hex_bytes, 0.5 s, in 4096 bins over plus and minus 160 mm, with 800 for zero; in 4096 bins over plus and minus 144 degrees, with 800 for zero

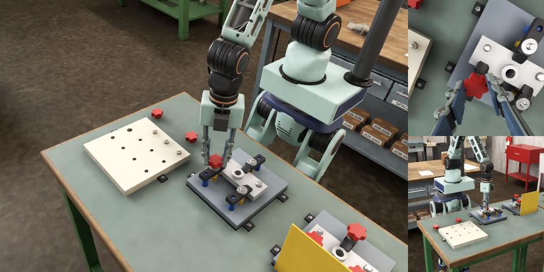R 70 577 598, 0 100 0, 100 0 -8, 34. Base. Camera 1543, 4 65 76, 100 -7 0

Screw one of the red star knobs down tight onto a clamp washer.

7F97F78018018008B5FFB800800800
